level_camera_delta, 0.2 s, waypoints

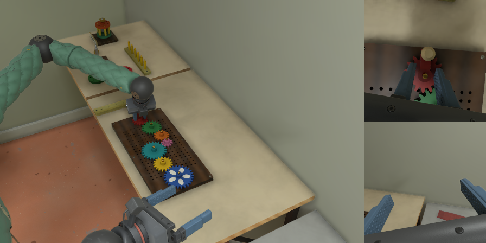R 16 696 538, 78 7 63, 62 -25 -74, 110. L -168 1078 1278, -12 94 33, 94 1 34, 31. Base. Camera 1121, 1 65 76, 100 -1 0

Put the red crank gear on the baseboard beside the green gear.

L500500500500500500503 B500500500
